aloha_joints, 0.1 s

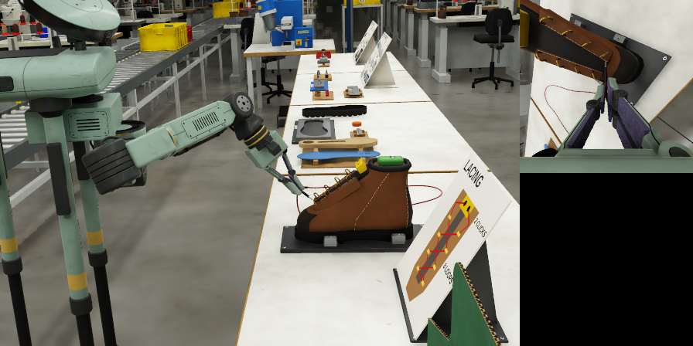R joints 91 104 -67 134 -92 75 124, 656 -118 135, 57 -5 -82, -79 -29 -53, 3. Torso joints 617. Base. Camera 463 -1659 647, 7 95 -29, 100 -8 -5
[1.588, 1.807, -1.172, 2.345, -1.610, 1.310, 2.157, 0.02, 0.617, 0.000, 0.000, 0.000]

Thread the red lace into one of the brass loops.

[1.574, 1.822, -1.194, 2.345, -1.651, 1.309, 2.191, 0.00, 0.618, 0.000, 0.000, 0.000]
